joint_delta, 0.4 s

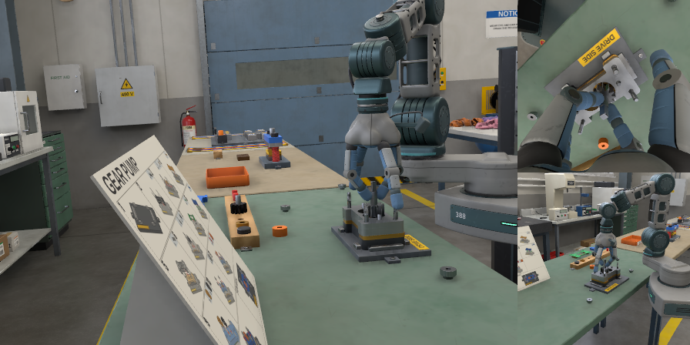R joints 59 -76 -9 131 1 57 39, 394 -68 962, 1 -1 -100, 92 -38 1, 7, tips 0 -13 157, 97 0 156, 0 13 157, -97 0 156. Torso joints 571. Base. Camera 1162 625 1177, -57 -81 -16, -81 58 -6

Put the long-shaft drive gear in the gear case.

R499502511512499477501493t500518490i500500500m500472480r500500500 B500500500
